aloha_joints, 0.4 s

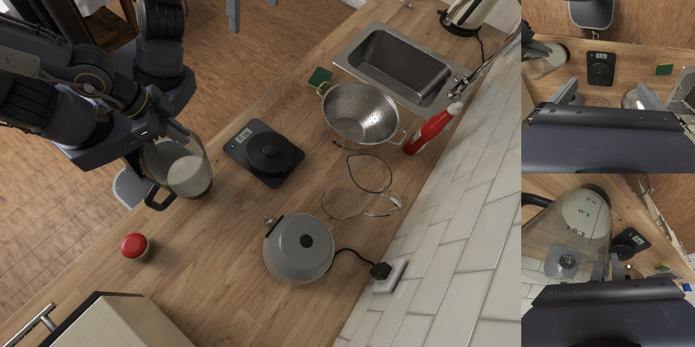R joints -20 9 15 128 -35 26 13, 375 -20 194, 41 35 -84, -71 70 -6, 11. L joints -25 7 -4 76 -19 104 18, 388 207 401, 0 0 -100, 0 100 0, 110. Torso joints 589. Camera 702 -204 732, -22 38 -90, 77 63 8
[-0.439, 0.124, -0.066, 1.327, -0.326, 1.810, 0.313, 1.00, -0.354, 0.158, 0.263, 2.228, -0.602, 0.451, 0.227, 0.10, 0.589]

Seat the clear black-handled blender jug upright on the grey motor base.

[-0.437, 0.123, -0.067, 1.332, -0.326, 1.806, 0.312, 1.00, -0.324, 0.160, 0.307, 1.944, -0.441, 0.700, 0.012, 0.00, 0.589]
